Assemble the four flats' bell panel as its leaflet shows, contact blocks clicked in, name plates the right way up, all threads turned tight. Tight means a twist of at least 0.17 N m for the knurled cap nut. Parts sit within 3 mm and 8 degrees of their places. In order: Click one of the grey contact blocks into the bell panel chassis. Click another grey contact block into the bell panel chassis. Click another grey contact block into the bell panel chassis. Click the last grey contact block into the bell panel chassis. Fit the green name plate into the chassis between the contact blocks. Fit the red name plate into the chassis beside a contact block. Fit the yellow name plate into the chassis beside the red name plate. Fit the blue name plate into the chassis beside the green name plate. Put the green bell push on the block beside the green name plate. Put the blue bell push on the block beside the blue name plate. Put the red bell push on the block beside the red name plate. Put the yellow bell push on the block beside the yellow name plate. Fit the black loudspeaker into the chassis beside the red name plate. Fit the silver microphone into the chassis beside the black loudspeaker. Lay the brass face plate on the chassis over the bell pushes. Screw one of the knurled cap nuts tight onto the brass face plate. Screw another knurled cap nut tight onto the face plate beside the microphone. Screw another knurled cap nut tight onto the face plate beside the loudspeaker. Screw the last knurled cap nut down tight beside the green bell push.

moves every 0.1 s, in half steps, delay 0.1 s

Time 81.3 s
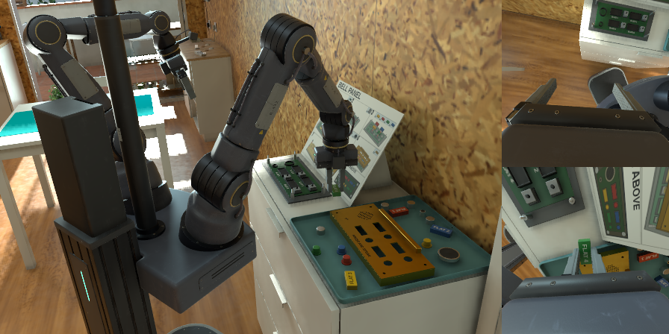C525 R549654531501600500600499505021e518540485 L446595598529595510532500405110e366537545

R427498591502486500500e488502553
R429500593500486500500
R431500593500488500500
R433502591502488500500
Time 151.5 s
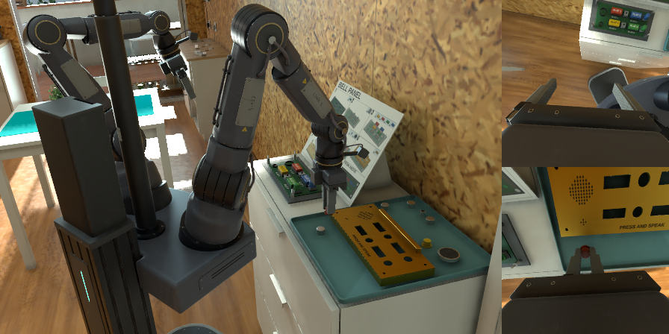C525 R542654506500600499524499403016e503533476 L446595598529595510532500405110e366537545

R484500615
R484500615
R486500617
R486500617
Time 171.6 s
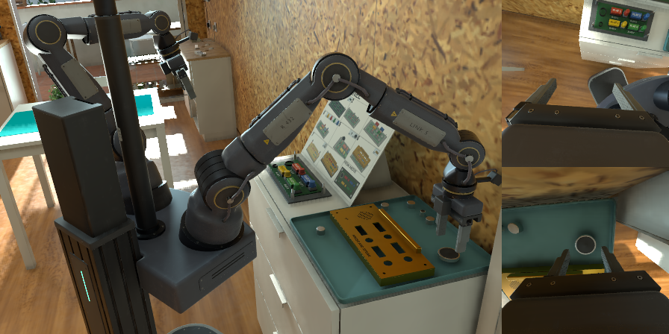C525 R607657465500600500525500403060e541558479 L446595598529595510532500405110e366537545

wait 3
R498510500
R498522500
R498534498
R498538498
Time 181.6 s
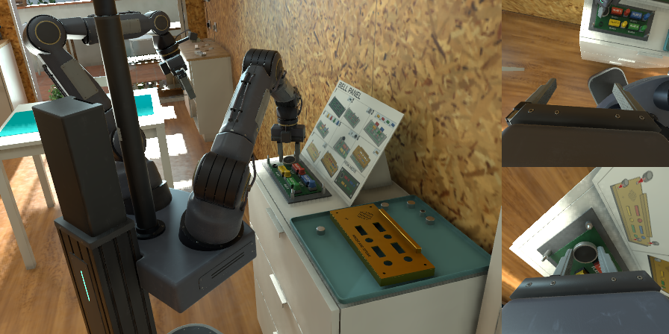C525 R524664606500600500596500472046e505566541 L446595598529595509532500405110e366537545

R500502498
R500504498
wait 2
R500500500
R500496500
R502496500
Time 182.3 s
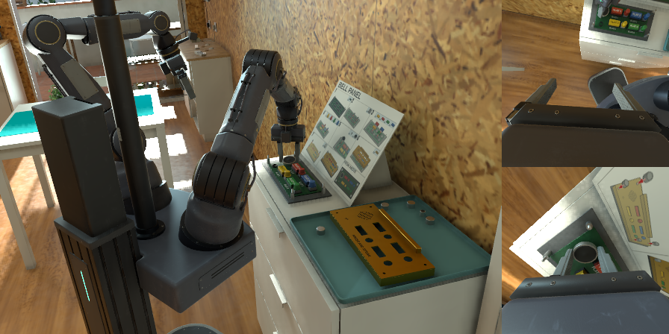C525 R524664606500600500596500472046e505566541 L446595598529595510532500405110e366537545

R502498500
R502498502
hold
R500498502
R498500502
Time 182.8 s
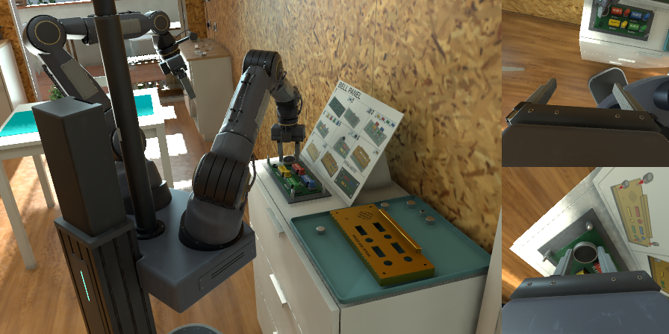C525 R524664606500600499596500472046e505567542 L446595598529595510532500405110e366537545

R496500500
hold
R498498498e494498502
R500498496
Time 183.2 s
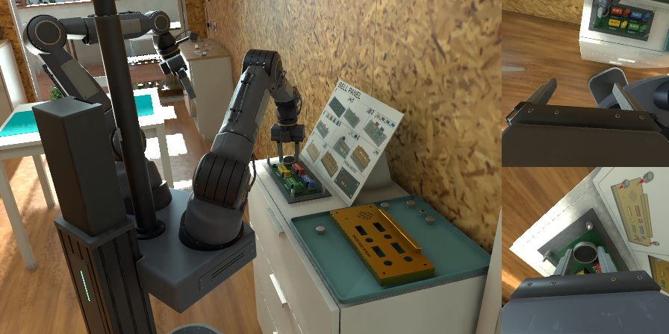C525 R524664606501600500596499472046e504566541 L446595598529595509532500405110e366537545

hold
R502498496
R504498498
R504500500
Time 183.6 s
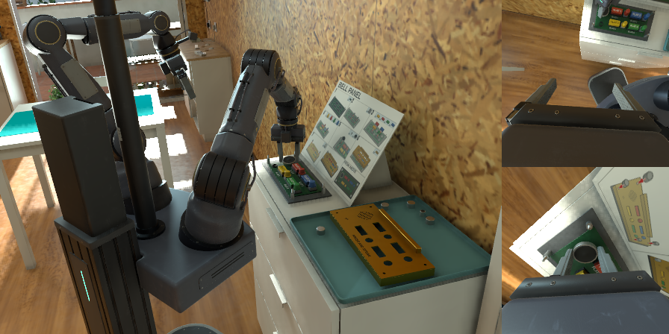C525 R524664606500600500596500472046e504566541 L446595598529595509532500405110e366537545

R502502502
R500502500
R500504500
hold
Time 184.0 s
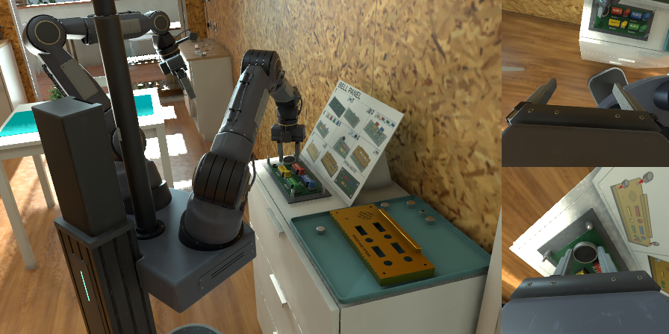C525 R524664606500600500596500472046e504566542 L446595598529595510532500405110e366537545

hold
R500498500
R500490500
hold
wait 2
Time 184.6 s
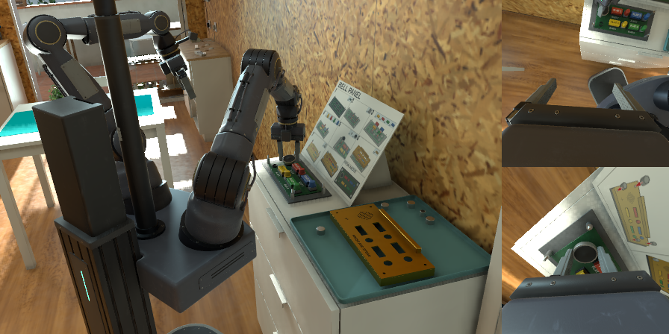C525 R524663607500600500596500472046e504566541 L446595598529595510532500405110e366537545

R500502498
R500508498
R500510498
R500508498
hold
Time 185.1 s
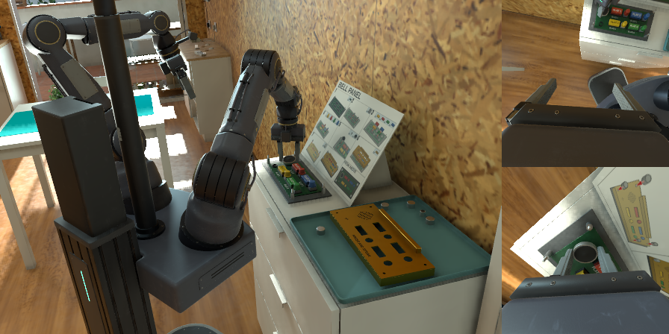C525 R524664607501600500596499472046e504566542 L446595598529595510532500405110e366537545

hold
R500502498
R500496498
R502496498
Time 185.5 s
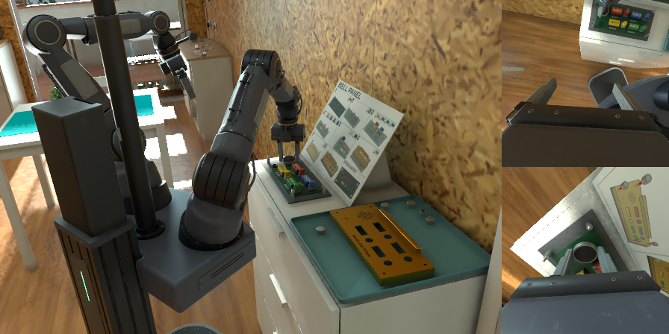C525 R524664606500600500596500472046e504566542 L446595598529595510532500405110e366537545

R504498498
R502498500
R500498502
R498500500
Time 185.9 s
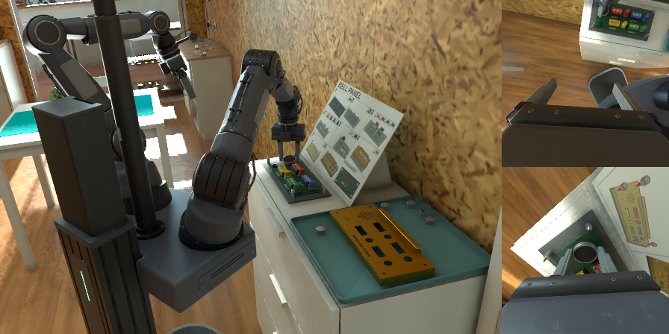C525 R524664607500600500596500472046e504566542 L446595598529595510532500405110e366537545

R494500498
R494500496
R494500494
R496500494
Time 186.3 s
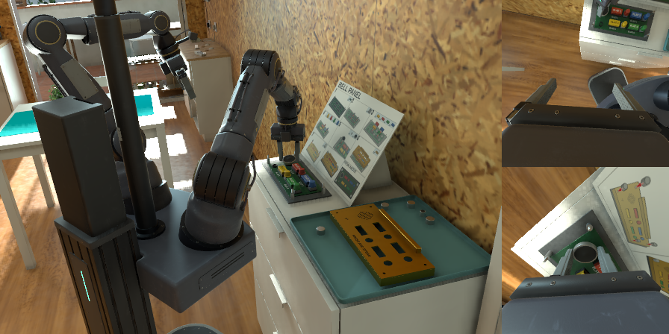C525 R524664607501600500596499472046e503566542 L446595598529595510532500405110e366537545

R498500494
R502498494
R504498496
R506498500
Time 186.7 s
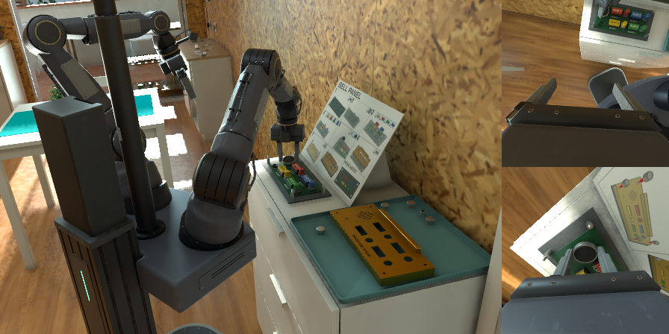C525 R524664606500600500596500472046e504566541 L446595598529595509532500405110e366537545

R504500502
R502502500
R498504500
R498506498
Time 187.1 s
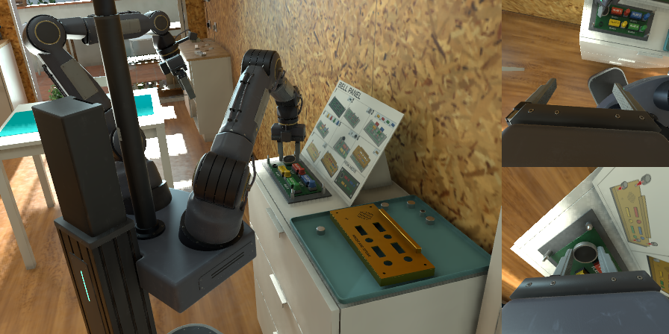C525 R524664606500600500596500472046e504566542 L446595598529595510532500405110e366537545

R500508498
hold
hold
R500502498
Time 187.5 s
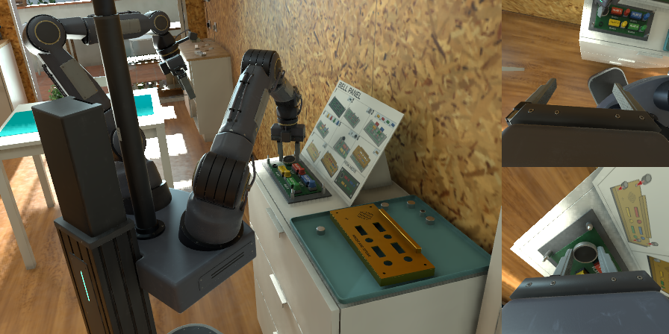C525 R524664606501600500596500472046e504566542 L446595598529595510532500405110e366537545

R500498498
R500498496
R498498494500500500500
R498500496494500502500
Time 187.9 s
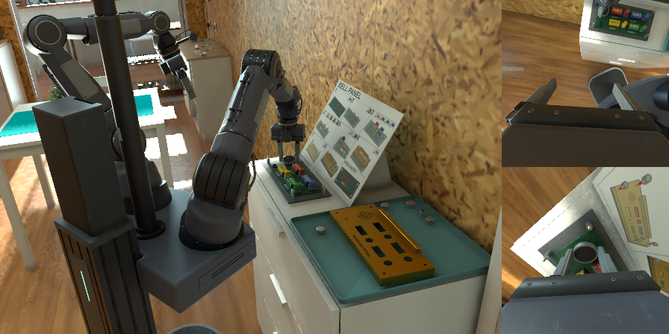C525 R524664606500600500596500472046e504566542 L446595598529595509532500405110e366537545

R500500498490500503500
R500502500486500505500
R500500498486500505500
R500502498486500505500
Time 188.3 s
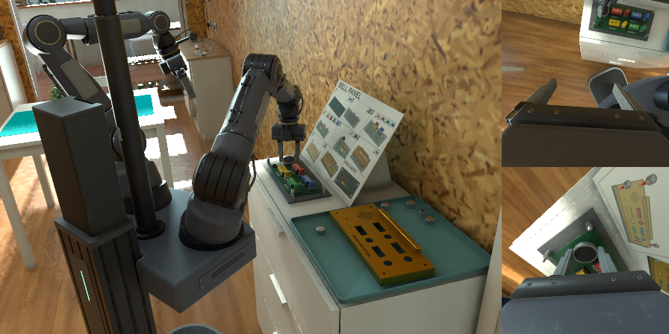C525 R524664606498600492596500472046e504569544 L446595598529595510532500405110e366537545

R500502500488500503500
R500500500488500503500
R500500500488500503500
R500502498492500503500
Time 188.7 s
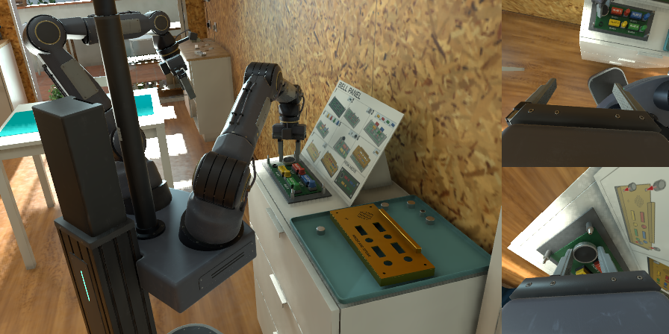C525 R524665606495598482596500472046e505576547 L446595598529595510532500405110e366537545

R500502498
hold
hold
R500500498500500498510
R500498498500500498509
